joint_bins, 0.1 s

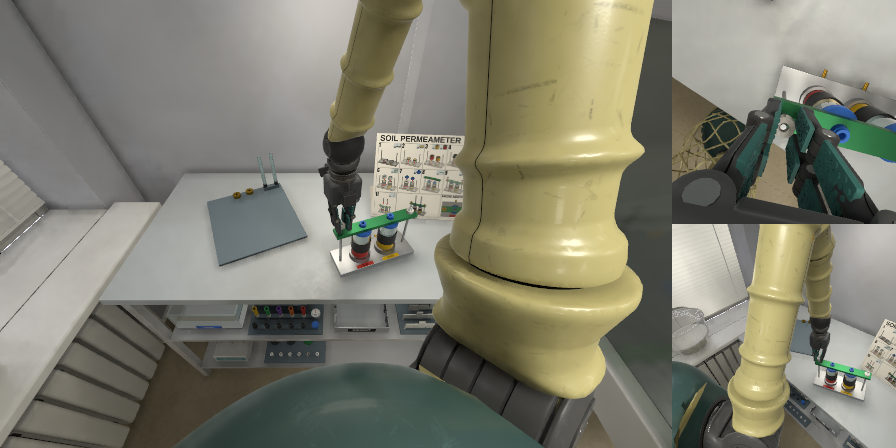R joints 158 12 -17 134 -12 -22 8, 502 -383 197, 0 1 -100, -31 -95 -1, 17. Torso joints 705. Head -39 45. Camera 113 -51 706, 55 -44 -71, -63 -78 0

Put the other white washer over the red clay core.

127 128 128 128 128 129 128 0 128 128 128
